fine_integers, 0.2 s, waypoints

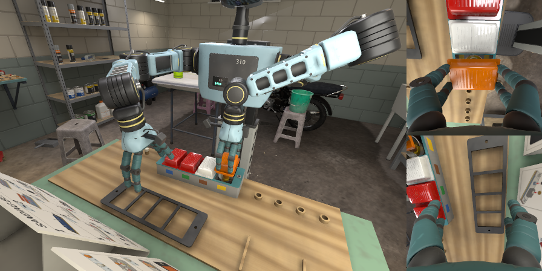R 556 -64 136, -15 14 -98, 98 -8 -16, 112, tips 19 -66 131, 19 66 131, -19 66 131, -19 -66 131. L 376 101 112, 0 0 -100, -100 -7 0, 77, tips 19 45 131, 19 -48 132, -19 -47 131, -19 46 132. Base. Camera 878 236 464, -81 -37 -47, -43 90 4
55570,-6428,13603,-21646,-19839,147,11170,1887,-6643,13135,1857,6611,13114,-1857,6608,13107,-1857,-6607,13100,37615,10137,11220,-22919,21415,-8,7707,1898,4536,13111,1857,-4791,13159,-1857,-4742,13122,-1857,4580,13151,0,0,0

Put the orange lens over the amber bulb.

56436,-6415,12218,-22058,-22075,-5,11170,1885,-6642,13137,1857,6566,13117,-1857,6559,13110,-1857,-6555,13104,37610,10118,11238,-22918,21414,-7,6177,1897,3930,13117,1857,-3873,13228,-1857,-3730,13133,-1857,3672,13156,-5,-4,0
